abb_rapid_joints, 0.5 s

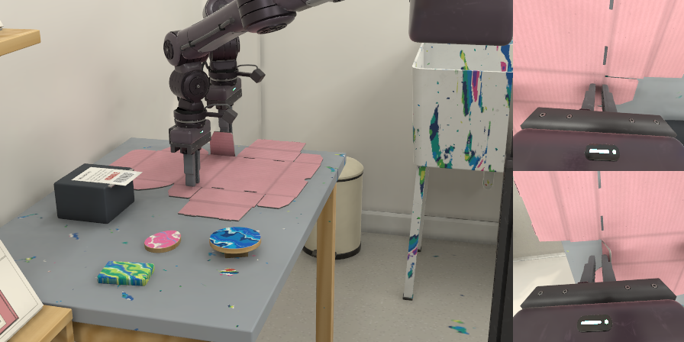R joints 68 13 -81 47 -79 -20 119, 580 -121 59, 0 -3 -100, -2 100 -3, 12. L joints 72 4 -103 39 -68 -3 128, 576 87 15, 0 3 -100, -2 100 3, 12. Torso joints 811. Base. Camera -66 1453 576, 32 -88 -34, -94 -34 -2
T_ROB_R: MoveAbsJ [68.2,12.8,-80.8,46.5,-78.8,-19.8,119.2], vmax, fine, tool0;
T_ROB_R: g_MoveTo 11.5;
T_ROB_L: MoveAbsJ [71.7,3.7,-103.1,39.0,-67.9,-2.5,128.5], vmax, fine, tool0;
T_ROB_L: g_MoveTo 11.6;
Set_torso [810.8];
Set_base [0.0,0.0,0.0];

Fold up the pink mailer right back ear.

T_ROB_R: MoveAbsJ [65.9,4.2,-82.8,34.8,-73.3,-19.4,115.4], vmax, fine, tool0;
T_ROB_R: g_MoveTo 11.7;
T_ROB_L: MoveAbsJ [71.6,4.0,-103.0,39.5,-68.0,-2.8,128.7], vmax, fine, tool0;
T_ROB_L: g_MoveTo 11.9;
